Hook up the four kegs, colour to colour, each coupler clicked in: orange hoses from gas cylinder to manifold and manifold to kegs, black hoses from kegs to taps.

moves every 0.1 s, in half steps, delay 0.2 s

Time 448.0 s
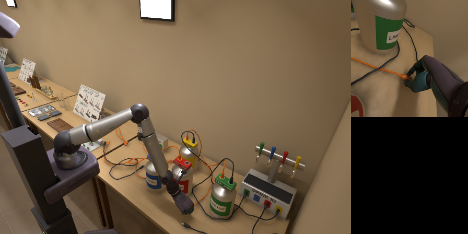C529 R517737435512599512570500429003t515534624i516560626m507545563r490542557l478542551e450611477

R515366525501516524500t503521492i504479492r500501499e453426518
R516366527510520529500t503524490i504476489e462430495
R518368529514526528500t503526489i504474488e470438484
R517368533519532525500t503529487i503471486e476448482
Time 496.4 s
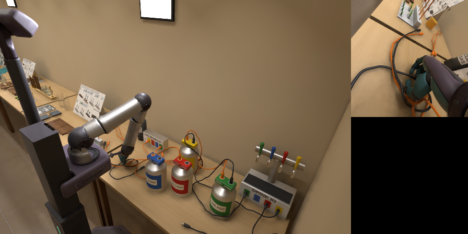C529 R407749535500600500447500585009t517530607i518564608m506544574r490540566l478539560e453615505

hold
Rt500505500i500495500
hold
Ri500495500
Ri501495500
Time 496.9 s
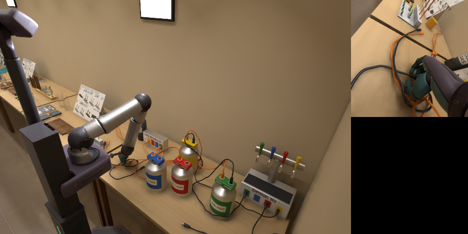C529 R407749535500600500447500585008t517530607i518563608m506544574r490540566l478539560e453615505

Rt500501500i501495500
Rt500501500i501495500
Rt500502500i500495500
Rt500503500i500495500
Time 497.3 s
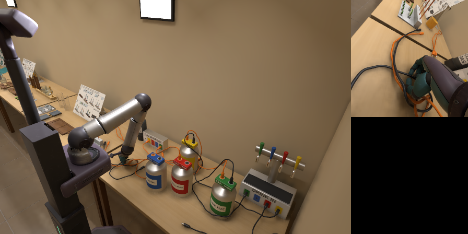C529 R407749535500600500447500585000t517535607i519556608m506544574r490540566l478539560e453615505

Rt500504500i500495499
Ri501495498
Rt500504497i501496497
Rt501511493i502490493m500500498r500500498l501500498
